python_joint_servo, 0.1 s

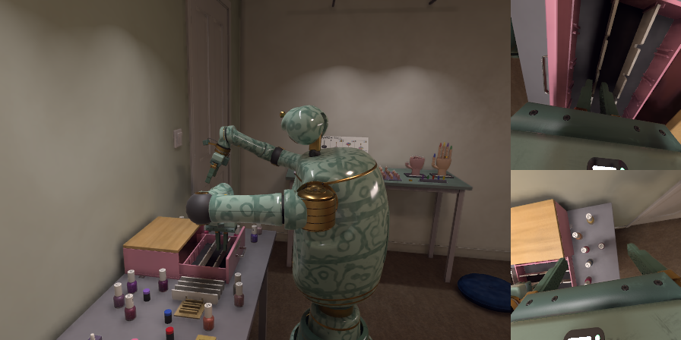R joints 94 58 -59 105 118 -119 -102, 558 -316 267, 38 4 -92, 9 -100 -1, 110. L joints 99 6 -100 96 115 -95 30, 431 -41 69, 0 -1 -100, 100 1 0, 15. Torso joints 252. Base. Camera 97 1113 661, 17 -96 -23, -98 -18 1
right.servo_j([1.641, 1.021, -1.038, 1.840, 2.067, -2.075, -1.781])
right.gripper.move(0.110)
left.servo_j([1.722, 0.101, -1.745, 1.671, 2.005, -1.667, 0.519])
left.gripper.move(0.015)
torso.move(0.252)
base.move(0.000, 0.000, 0.000)

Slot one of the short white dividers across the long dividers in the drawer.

right.servo_j([1.638, 1.020, -1.038, 1.840, 2.065, -2.074, -1.782])
left.servo_j([1.743, 0.136, -1.697, 1.709, 2.056, -1.730, 0.457])
